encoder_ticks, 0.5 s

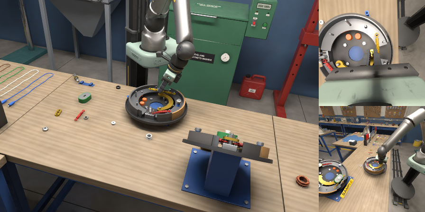R joints 18 36 -3 104 -23 54 136, 449 -239 889, -31 -25 -92, -62 78 0, 9. Torso joints 511. Base. Camera 1275 -892 1507, -65 51 -56, 58 81 7
2254,2458,2008,3236,1787,2665,3598,9,511,0,0,2048

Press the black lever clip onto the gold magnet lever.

2253,2435,2007,3233,1793,2688,3586,9,511,0,0,2048
